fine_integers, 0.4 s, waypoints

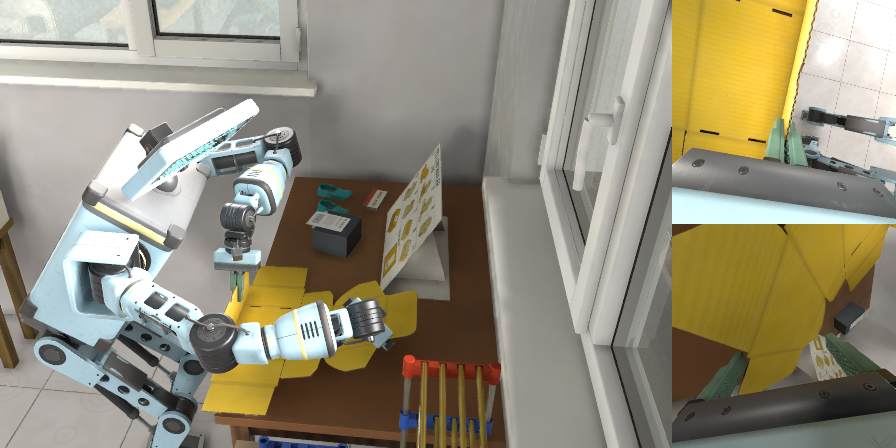R 669 -252 135, 4 70 -71, -73 51 46, 110. L 325 -92 78, -2 -38 -93, -100 6 0, 3. Base. Camera 670 -1514 1253, -5 83 -55, 100 6 -1
66937,-25180,13465,-10181,24232,9705,11000,32506,-9183,7847,19399,-20700,3836,263,0,0,0

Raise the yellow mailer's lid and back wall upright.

62394,-25823,21961,-12154,22725,12303,11000,32458,-10053,6231,19940,-21514,2807,0,-16,13,0
